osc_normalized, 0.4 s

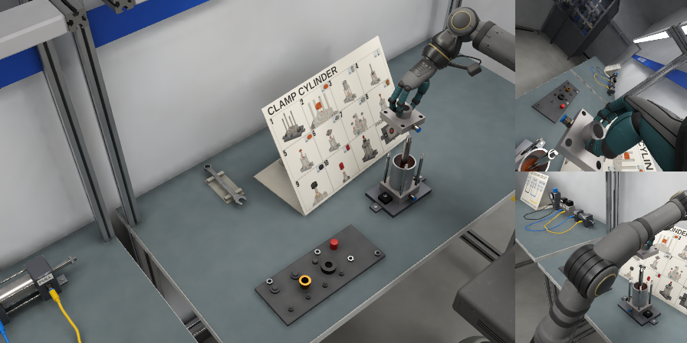R 473 96 288, 4 17 -99, 16 97 17, 26, tips 11 18 104, 20 57 105, 5 58 105. Base. Camera -191 990 1220, 56 -40 -72, -61 -79 -3

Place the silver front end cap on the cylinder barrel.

[-0.062, -0.044, -0.174, 0.000, 0.005, 0.100, 0.71, 0.000, 0.000, 0.000, 0.000, 0.000, 0.000, 0.000, 0.000, 0.000, 0.000, 0.000, 0.000]
